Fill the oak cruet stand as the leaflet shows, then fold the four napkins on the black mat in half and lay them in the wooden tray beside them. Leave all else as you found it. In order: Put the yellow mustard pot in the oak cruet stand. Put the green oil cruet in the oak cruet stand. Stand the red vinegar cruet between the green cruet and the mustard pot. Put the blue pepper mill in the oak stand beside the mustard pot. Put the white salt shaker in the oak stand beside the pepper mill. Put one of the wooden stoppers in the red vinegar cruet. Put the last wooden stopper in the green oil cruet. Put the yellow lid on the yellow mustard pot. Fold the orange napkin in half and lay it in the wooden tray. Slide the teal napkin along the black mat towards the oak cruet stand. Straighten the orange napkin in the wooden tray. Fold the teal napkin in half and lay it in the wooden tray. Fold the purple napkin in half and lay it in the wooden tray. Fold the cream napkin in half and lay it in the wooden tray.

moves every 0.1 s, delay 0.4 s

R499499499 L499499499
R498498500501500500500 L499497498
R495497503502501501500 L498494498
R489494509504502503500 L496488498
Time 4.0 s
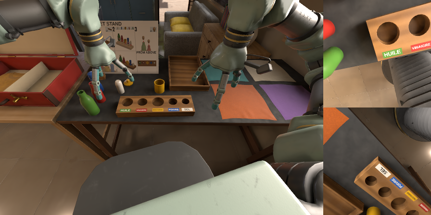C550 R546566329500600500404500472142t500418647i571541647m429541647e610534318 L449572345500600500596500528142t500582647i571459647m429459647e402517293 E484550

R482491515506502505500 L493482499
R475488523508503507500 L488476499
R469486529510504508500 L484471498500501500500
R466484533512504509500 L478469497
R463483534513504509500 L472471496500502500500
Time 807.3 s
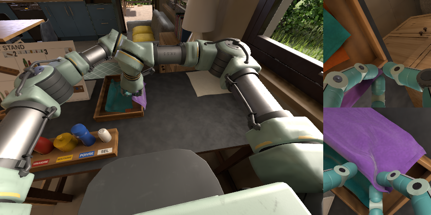C548 R462592356477590536509539408020t500463647i508503646m492503646e546541336 L452592411499581558479443580007t500517647i508497646m492497646e420549313 E490548

R480510495501500503500 L480509495498500504500
R480509495501500504500 L480509495498500504500
R480508495501501504500 L479508495499500504500
R479508495501501504500 L479507495499500504500
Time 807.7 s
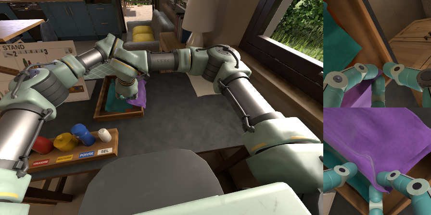C548 R456595355473589537507540409020t500463647i508503646m492503646e541545336 L445596410496582557482443580007t500517647i508497646m492497646e416550312 E490548

R479507495 L479507495499500505500
R478507495501500503500 L479506495499500505500
R479507495501500503500 L479507495499500505500
R479507495501500503500 L479506495499500504500
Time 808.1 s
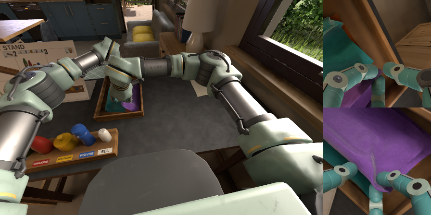C548 R449599353470588538505541409020t500463647i508503646m492503646e536549335 L438600409492583555484444581007t500517647i508497646m492497646e413551311 E490548

R479506495501500503500 L480507495499500504500
R480506495500500503500 L480506495499500504500
R482506496500500503500 L483505495499500504500
R485504496500500503500 L486504496499500503500
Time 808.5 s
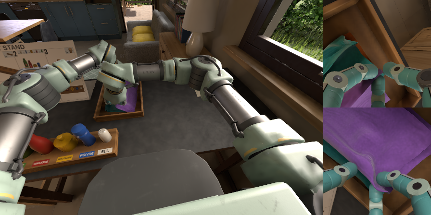C548 R442602352468586539504542409020t500463647i508503646m492503646e530552334 L431602407488583554487444582007t500517647i508497646m492497646e410552310 E490548

R489503497 L490503496499500503500
R493501497 L493501497
R497500498501500501500
hold
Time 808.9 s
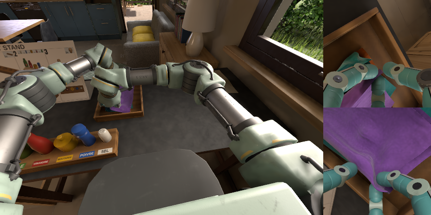C548 R435604351465585539502542409020t500463647i508503646m492503646e525555333 L425605406484583553489445583007t500517647i508497646m492497646e408553309 E490548

hold
hold
hold
hold
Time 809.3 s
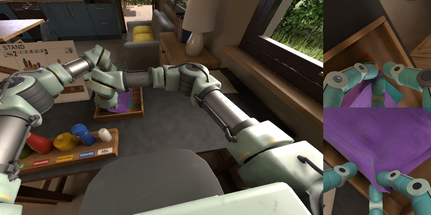C548 R432605350464585539502543410020t500463647i508503646m492503646e524555332 L422605406483583553491445583007t500517647i508497646m492497646e407553308 E490548

R502499500 L502499499
R503498500 L503498499
hold
hold
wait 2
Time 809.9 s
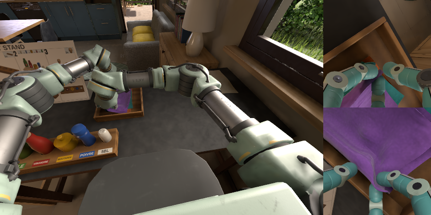C548 R432605351464584540502543410020t500463647i508503646m492503646e524556332 L423605406483583553491445583007t500517647i508497646m492497646e407553309 E490548

Rt500514500i514510501m486510501 Lt500503500i511492501m489492501
Ri516512500m484512500 Lt500504500i514490500m487490500
Rm484511500 Lt500503500i514490500m486490500
Ri506503500m494504500 Li506497500m494496500
Ri500499501m500500501 Li500500501m500500501
Ri498498501m503498501
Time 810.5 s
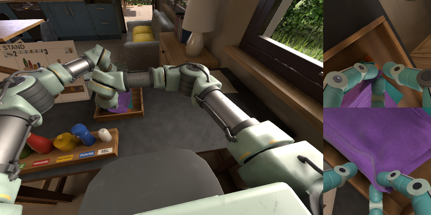C548 R433605351464584540502543410023t500469647i512507646m488506646e524555332 L423605406483583553491445583013t500519647i511494646m489494646e407553309 E490548

L502498499i498501500
R502498499
hold
Ri499500500
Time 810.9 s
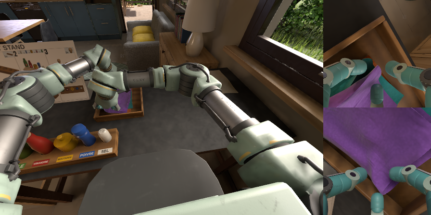C548 R433605351464584540502543410033t500477647i522512646m478513647e524555332 L423605406483583553491445583029t500521647i520488647m480488646e407553309 E490548

R502498499 L502497499
R502497499
L502496499
R503497499
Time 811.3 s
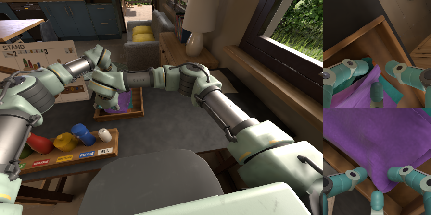C548 R433605351464584540502543410031t500477647i520512647m480512647e524555332 L423605406483583553491445583026t500521647i518489647m482489647e408553309 E490548

R503497499 L503496498
hold
R502497500
R502497500 L502497499
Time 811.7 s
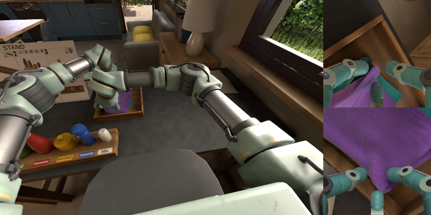C548 R433604351464584540502543410030t500477647i520512647m480512647e525555332 L423605406483583553490445583026t500521647i518489647m482489647e408553309 E490548

hold
hold
hold
hold
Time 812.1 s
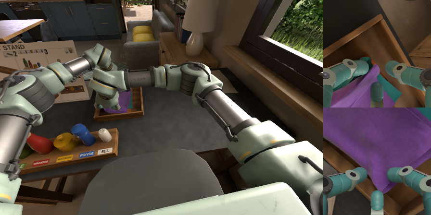C548 R434604351464584540502543410030t500477647i520512647m480512647e525555332 L424604406483583553490445583026t500521647i518489647m482489647e408552309 E490548

R501497499 L501497498
R501495499 L501495498
R502492499 L501492498
R502489499 L501490498
R503486499 L501487498
R503484499 L501485498
R504483499 L501484497
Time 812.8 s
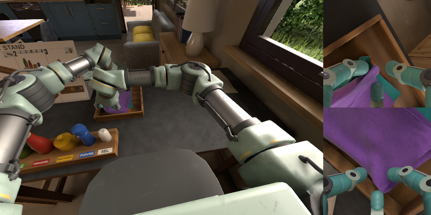C548 R434603351464584540502543410030t500477647i520512647m480512647e525554333 L424604406483583553490445583026t500521647i518489647m482489647e408552309 E490548

R506481499499500499500 L502483496
R509480498 L502481495499500499500
R512478497498500497500 L503479495
R515477497498499497500 L503477494498500498500
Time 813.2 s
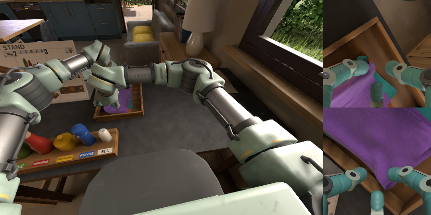C548 R434599351464584540502543410030t500477647i520512647m480512647e526551333 L424600406483583553490445583026t500521647i518489647m482489647e408549309 E490548

R517476497497499496500 L504476493498500497500
R518476496497499496500 L504475492
R517475496497499496500 L504475492498500497500
R517477496497499496500 L504477492
